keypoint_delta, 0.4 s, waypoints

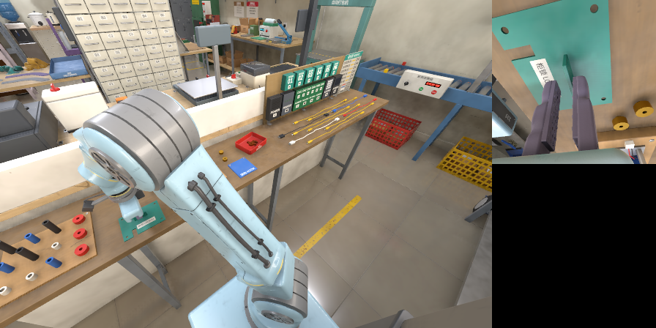R -348 505 330, 0 100 1, -60 -1 80, 14. Base. Camera 541, 0 67 74, 100 0 0

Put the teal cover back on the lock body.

R501518499500500500500500500 B500500500
